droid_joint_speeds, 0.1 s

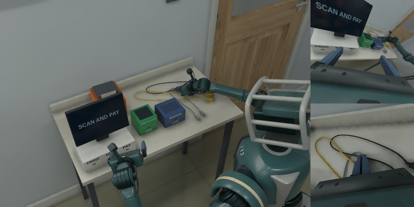R joints 52 44 -46 89 -151 60 42, 671 -311 15, 81 -7 -59, -9 -100 0, 3. L joints 35 53 9 111 -83 81 -2, 475 289 221, 58 -70 -41, -67 -70 25, 110. Torso joints 255. Base. Camera -106 821 1182, 47 -56 -68, -78 -63 -2

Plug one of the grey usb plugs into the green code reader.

[0.00, 0.05, 0.05, 0.13, -0.02, 0.04, 0.05, 1.00, -0.01, 0.00, 0.02, 0.01, 0.01, 0.00, 0.00, 0.00, 0.000, 0.000, 0.000, 0.00]
